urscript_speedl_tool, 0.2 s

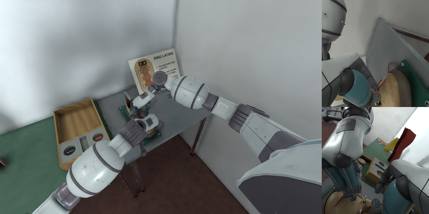R -128 599 511, -23 97 -11, -81 -25 -53, 5, tips 24 40 133, 27 76 135, 8 55 92. L -91 609 465, -38 76 53, -77 6 -64, 0, tips 21 -48 154, 25 -67 156, 9 -56 78. Base. Head -23 45. Camera 1536, 0 71 70, 100 0 0

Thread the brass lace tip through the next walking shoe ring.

speedl(in_tool([-0.006, 0.024, 0.031, -0.03, 0.05, 0.02]), a=5) # right
rq_move(245) # right
set_thumb([0.000, 0.000, 0.000]) # right
set_index([0.000, 0.000, 0.000]) # right
set_middle([0.000, 0.000, 0.000]) # right
speedl(in_tool([0.006, 0.028, 0.027, -0.05, 0.10, -0.07]), a=5) # left
rq_move(255) # left
set_thumb([0.000, 0.000, 0.000]) # left
set_index([0.000, 0.000, 0.000]) # left
set_middle([0.000, 0.000, 0.000]) # left
set_base([0.000, 0.000, 0.00])
set_head([0.00, 0.00])
